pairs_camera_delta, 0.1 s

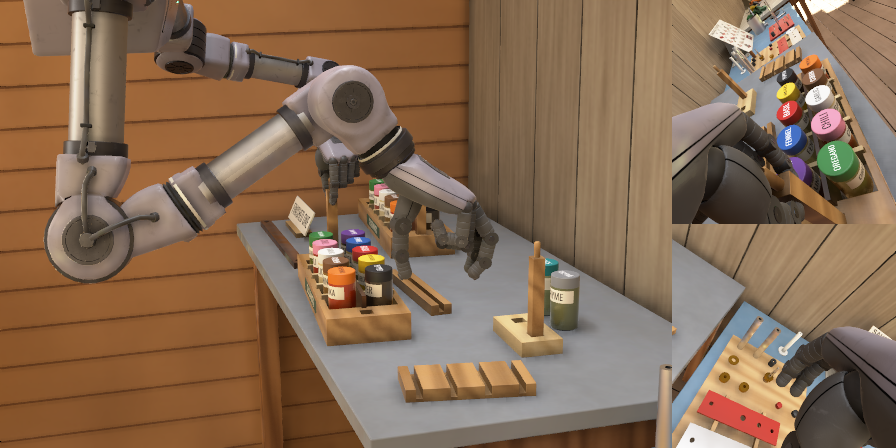R 118 48 1121, 3 97 24, 100 -5 8, 63, tips 14 8 124, 24 85 125, 5 85 126, -11 40 66, -27 38 59. L -6 -55 1968, 3 98 20, -43 -17 89, 6, tips 14 -31 124, 22 -59 125, 5 -45 63, -12 -43 56, -28 -40 51. Base. Camera 588, -3 -97 -24

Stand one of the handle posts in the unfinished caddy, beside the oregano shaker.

R: position x=+0 y=+0 z=+0 grip=+1 thumb thumb_x=+0 thumb_y=+0 thumb_z=+0 index index_x=+0 index_y=+0 index_z=+0 middle middle_x=+0 middle_y=+0 middle_z=+0 ring ring_x=+0 ring_y=+0 ring_z=+0 little little_x=+0 little_y=+0 little_z=+0 | L: position x=+0 y=+6 z=+1 rotation rx=+0.1 ry=+0.0 rz=+0.0 grip=-6 thumb thumb_x=+5 thumb_y=-20 thumb_z=-7 index index_x=-2 index_y=+21 index_z=-9 middle middle_x=+0 middle_y=+0 middle_z=+0 ring ring_x=+0 ring_y=+0 ring_z=+0 little little_x=+0 little_y=+0 little_z=+0 | base forward=+0 left=+0 turn_left=+0.0
